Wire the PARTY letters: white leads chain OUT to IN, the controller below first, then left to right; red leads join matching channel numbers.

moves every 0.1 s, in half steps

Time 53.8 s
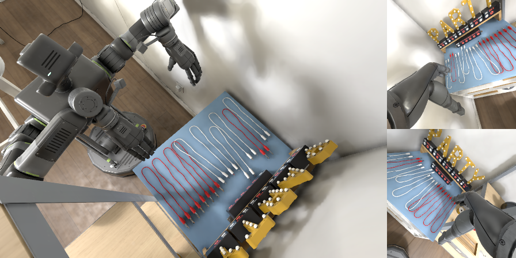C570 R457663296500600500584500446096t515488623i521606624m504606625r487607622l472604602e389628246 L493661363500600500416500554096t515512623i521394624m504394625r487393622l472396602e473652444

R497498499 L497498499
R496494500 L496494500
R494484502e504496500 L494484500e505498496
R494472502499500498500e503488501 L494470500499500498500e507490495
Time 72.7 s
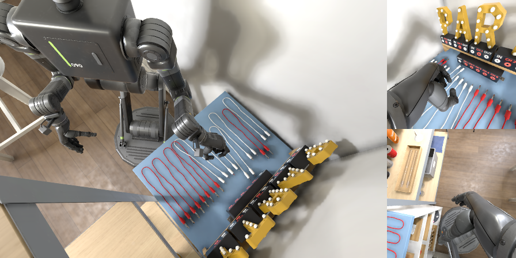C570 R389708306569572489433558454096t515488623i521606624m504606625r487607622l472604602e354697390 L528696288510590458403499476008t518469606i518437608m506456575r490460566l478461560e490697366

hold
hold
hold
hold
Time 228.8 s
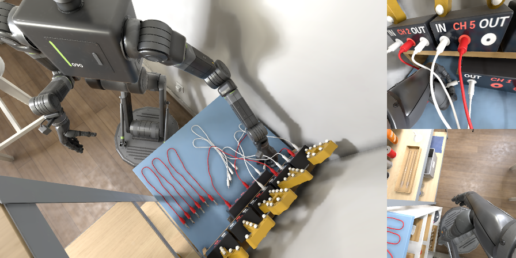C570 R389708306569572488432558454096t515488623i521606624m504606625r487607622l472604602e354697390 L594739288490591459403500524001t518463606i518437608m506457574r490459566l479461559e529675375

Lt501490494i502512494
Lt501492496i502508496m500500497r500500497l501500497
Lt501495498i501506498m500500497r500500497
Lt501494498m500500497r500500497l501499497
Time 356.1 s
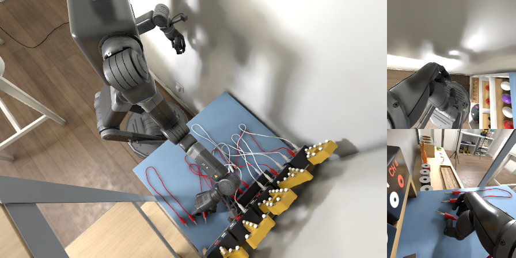C570 R520735234508590458402500481015t517526607i517568607m506544574r490540566l478539560e487691317 L490711433522577440468447421008t518469606i518437608m507456574r490459566l479461560e401696450

R506524503500502500500
R503520503
R501512501
hold
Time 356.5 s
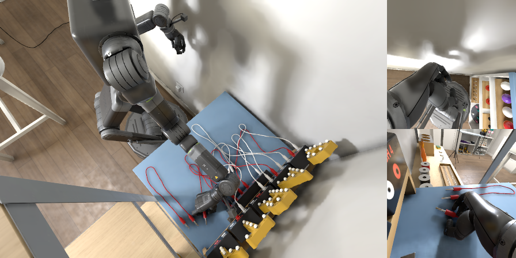C570 R520739234508590458402500482015t517526607i517568607m506544574r490540566l478539560e487691316 L490711433522577440468447421008t518469606i518437608m507456574r490459566l479461560e401696450

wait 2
R503500503t500504500i500495500
R503502503
Rt500504500i500495500
Ri501495500
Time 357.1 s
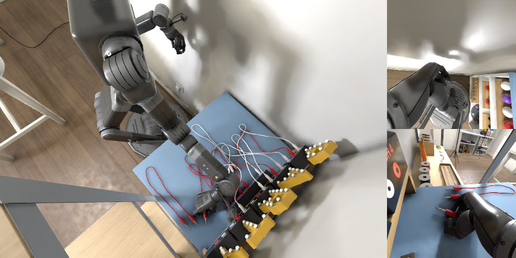C570 R520739234508590458402500482009t518529607i518563608m506544574r490540566l478539560e488691316 L490711433522577440468447421008t518469606i518437608m507456574r490459566l479461560e401696450

R499500501t500502500i501495500
Rt500502500i501495500
Rt499503500i500495500
Rt499504500i500495500
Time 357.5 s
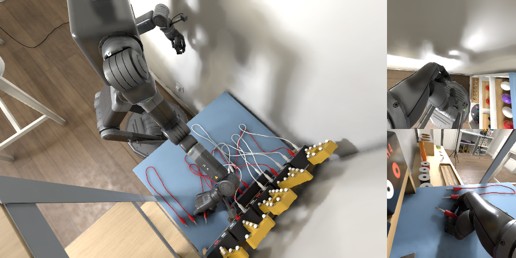C570 R520739234508590458402500482004t518531607i519558608m506544574r490540566l478539560e488691316 L490711433522577440468447421008t518469606i518437608m507456574r490459566l479461560e401696450

Rt500501499i500498499r500500499
Rt500506497i501494496m500500497r500500497l501500498
Rt501511494i502490493
R500494503m500500497r500500497l501500497e494502494
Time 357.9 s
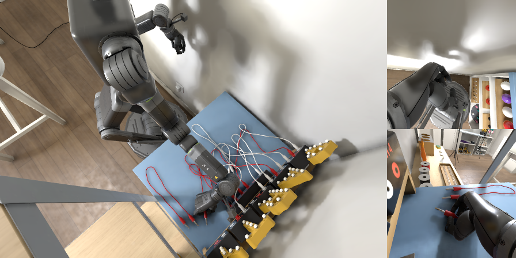C570 R520739234508590458402500482002t518533606i519557607m506544572r490540564l479539558e487691316 L490711433522577440468447421008t518469606i518437608m507456574r490459566l479461560e401696450

R500484503500498500500t501508496i502492496m500500497r500500497
R497470503500494500500t500504499i501494498m500500497l501500498
R494456503500490500500m500500497r500500497l500500498
R492450497501484499500t500504498m500500497l500500498
